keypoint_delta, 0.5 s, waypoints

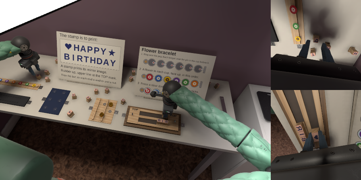R 189 868 542, 1 100 0, 17 0 99, 17. L -602 855 833, 0 100 0, 36 0 93, 36. Camera 1724, 2 78 63, 100 -3 0

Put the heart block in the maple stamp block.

R501506500503501517497501484 L500500500
